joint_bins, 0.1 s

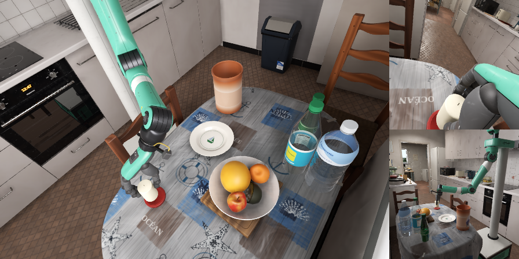R joints 27 23 75 -38 -91 94, 574 -395 82, 15 -9 -99, -51 -86 0, 44, tips 21 25 153, 30 90 155, 6 87 154. Camera 993 -478 748, -50 43 -75, 76 63 -15

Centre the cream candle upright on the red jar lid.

128 130 122 129 129 130 63 128 128 128 128 128 128 128 128 128
